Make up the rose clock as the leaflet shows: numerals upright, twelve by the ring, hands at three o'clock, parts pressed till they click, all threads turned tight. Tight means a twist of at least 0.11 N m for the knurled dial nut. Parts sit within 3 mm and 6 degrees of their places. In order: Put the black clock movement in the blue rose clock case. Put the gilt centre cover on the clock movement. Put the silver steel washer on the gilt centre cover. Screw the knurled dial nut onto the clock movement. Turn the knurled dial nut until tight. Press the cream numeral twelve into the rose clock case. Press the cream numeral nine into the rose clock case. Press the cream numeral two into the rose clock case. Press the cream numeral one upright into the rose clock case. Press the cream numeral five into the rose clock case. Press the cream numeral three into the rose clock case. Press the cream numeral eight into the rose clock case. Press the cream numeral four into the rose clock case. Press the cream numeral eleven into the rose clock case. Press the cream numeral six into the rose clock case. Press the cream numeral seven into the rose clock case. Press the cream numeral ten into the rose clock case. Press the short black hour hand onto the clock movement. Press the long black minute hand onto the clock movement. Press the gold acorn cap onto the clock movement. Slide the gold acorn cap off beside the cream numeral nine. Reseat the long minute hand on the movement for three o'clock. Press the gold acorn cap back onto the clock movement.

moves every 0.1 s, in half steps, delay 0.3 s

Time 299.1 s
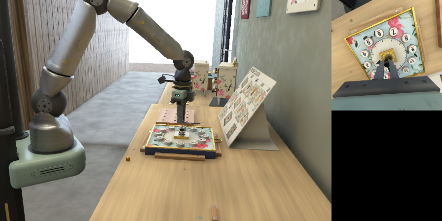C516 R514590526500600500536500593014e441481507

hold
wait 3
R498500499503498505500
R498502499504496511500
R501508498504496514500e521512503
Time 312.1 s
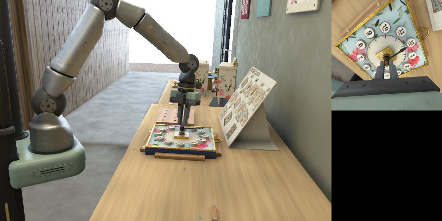C516 R515593527493599488584500446013e446485516

R500512500
R498516499
R498520499
R498522499
R498520499
R498514499
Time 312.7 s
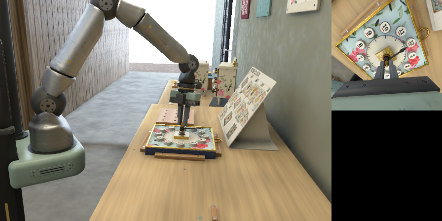C516 R515593527493599488584499447013e446485516

R500510500
R500508500
hold
hold
R500502500
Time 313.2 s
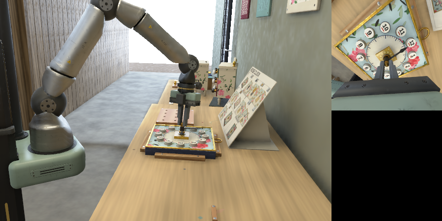C516 R515594527493599488584500446013e446486516

R500498500
R500496500
hold
hold
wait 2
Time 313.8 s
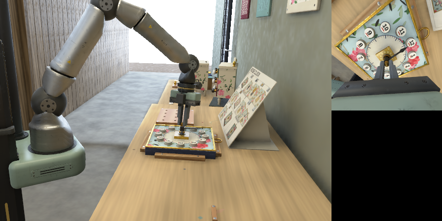C516 R515593527493599488584500446013e446485516

R500498500
hold
R500498500
hold
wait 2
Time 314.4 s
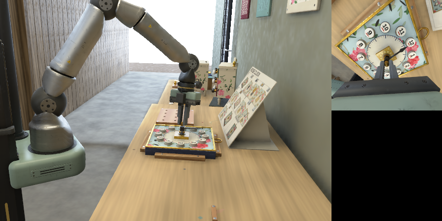C516 R515593527493599488584500447013e446485516

hold
R500492500
R500486500
hold
R500498500
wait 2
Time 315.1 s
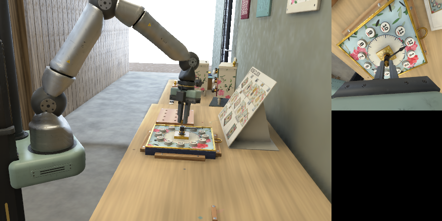C516 R515591527493599488584500446013e445485516

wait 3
R500504500
R500510500
R500512500
R500510500
R500506500
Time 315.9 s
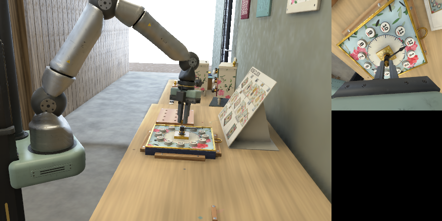C516 R515591527493599488584500447013e445485516

R500504500
hold
hold
R500500500500500500510
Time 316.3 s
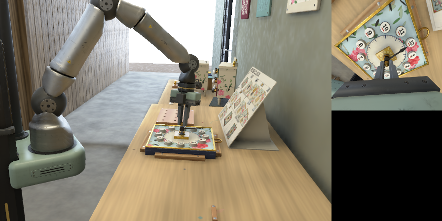C516 R515593527493599488584500446013e446485516

hold
hold
hold
R500500500501500498500
R500494500507500495500
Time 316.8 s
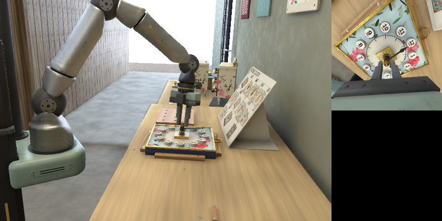C516 R515593527493599488584500446023e446485516

R502486501512500492500
R502480501515500492500
R502482501515500492500
R500490500508500494500
hold
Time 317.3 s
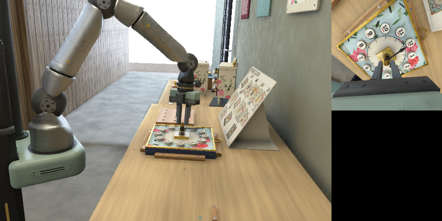C516 R515592527496600493584499446023e444484514

R502500501
R501498498500500500478
R500500500
hold
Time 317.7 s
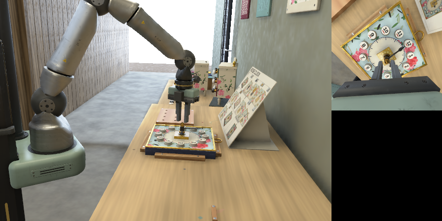C516 R515590527500600499584499446023e441482512

hold
hold
R500504500
R500510500
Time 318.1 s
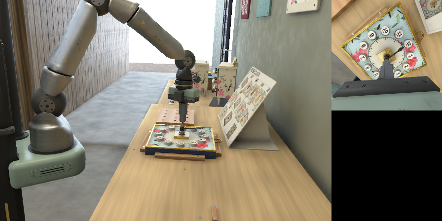C516 R515589527500600499584499446000e441482512

R500516500502500501500
R500518500
R500528500
R498538499
R498538499
